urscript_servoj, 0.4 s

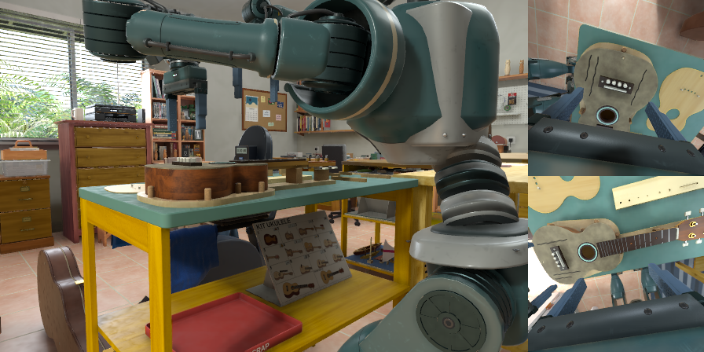R joints 122 4 -93 77 -59 96 -106, 414 51 1088, 0 0 -100, 0 -100 0, 110. L joints 99 52 -79 103 101 -106 -36, 439 243 1007, 0 0 -100, 100 0 0, 110. Torso joints 316. Base. Camera -276 668 962, 73 -68 -8, -68 -73 0
servoj([2.1226, 0.0672, -1.6222, 1.3424, -1.0311, 1.6808, -1.8494]) # right
rq_move(0) # right
servoj([1.7346, 0.9109, -1.3812, 1.8055, 1.7543, -1.8555, -0.6346]) # left
rq_move(0) # left
set_torso([0.316])
set_base([0.000, 0.000, 0.0000])

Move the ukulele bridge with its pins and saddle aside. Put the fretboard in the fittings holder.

servoj([2.1243, 0.0666, -1.6209, 1.3395, -1.0295, 1.6833, -1.8510]) # right
servoj([1.7536, 0.8971, -1.3947, 1.8029, 1.7478, -1.8593, -0.6474]) # left
set_torso([0.314])
